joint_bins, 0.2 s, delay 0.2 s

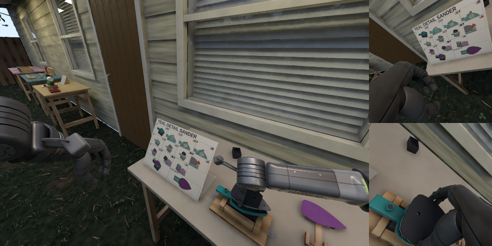R joints 91 48 -97 119 51 -99 112, 457 -234 134, -1 -2 -100, 76 -65 1, 90, tips 15 -6 125, 23 99 125, 6 98 126, -10 43 56, -22 42 51. L joints 107 67 -73 133 84 -88 56, 372 222 323, 0 0 -100, -98 18 0, 19, tips 15 -30 124, 24 -63 125, 7 -64 125, -10 -41 66, -21 -39 60. Torso joints 295. Base. Camera 104 0 615, 89 -1 -46, -1 -100 0

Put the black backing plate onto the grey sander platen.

128 128 128 128 128 128 128 255 127 126 127 128 130 128 128 130 128 128 128 128 128 128 128 128 128 128 128 128 128 128 51 128 128 128 128 128 128 128 128 128 128 128 128 128 128 128 128 128 128 128
